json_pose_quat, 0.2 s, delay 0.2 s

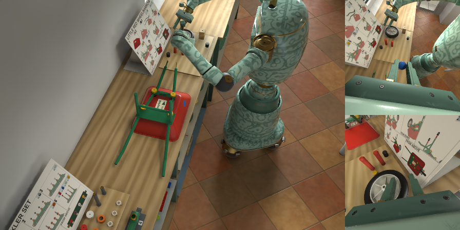R 640 -120 890, 30 78 -55, 94 -35 1, 36. L 468 290 1157, 0 -71 -71, -100 0 0, 20. Base. Camera 137 1633 2391, 17 -57 -80, -96 -29 0
{"right": {"position": [0.640, -0.120, 0.890], "rotation": [0.265, -0.724, -0.503, -0.391], "gripper": 0.036}, "left": {"position": [0.468, 0.290, 1.157], "rotation": [0.269, 0.652, -0.655, 0.271], "gripper": 0.020}, "base": [0.000, 0.000, 0.000]}

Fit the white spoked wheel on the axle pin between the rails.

{"right": {"position": [0.640, -0.119, 0.874], "rotation": [0.265, -0.725, -0.502, -0.390], "gripper": 0.000}, "left": {"position": [0.468, 0.290, 1.156], "gripper": 0.000}}
